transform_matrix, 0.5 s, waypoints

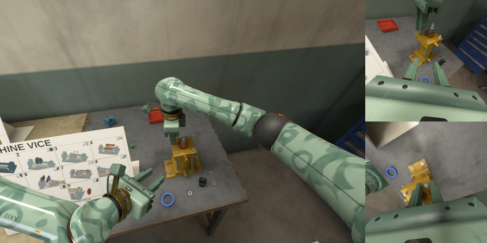R 509 -67 165, 0 0 -100, 98 -19 0, 22. L 367 15 174, 62 -62 -49, -70 -71 1, 36. Base. Head -13 44. Camera 128 -18 619, 71 -16 -69, -22 -98 0
right matrix: 0.193 0.981 -0.002 0.509 0.981 -0.193 -0.004 -0.067 -0.004 -0.002 -1.000 0.165; gripper: 0.022
left matrix: 0.351 -0.703 0.619 0.367 -0.340 -0.711 -0.615 0.015 0.873 0.005 -0.488 0.174; gripper: 0.036
base: 0.000 0.000 0.000
head: -0.221 0.760

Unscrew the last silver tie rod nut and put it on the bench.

right matrix: 0.583 0.812 -0.009 0.508 0.812 -0.583 -0.005 -0.068 -0.009 -0.005 -1.000 0.165; gripper: 0.021
left matrix: 0.348 -0.703 0.620 0.366 -0.337 -0.711 -0.617 0.015 0.875 0.006 -0.484 0.175
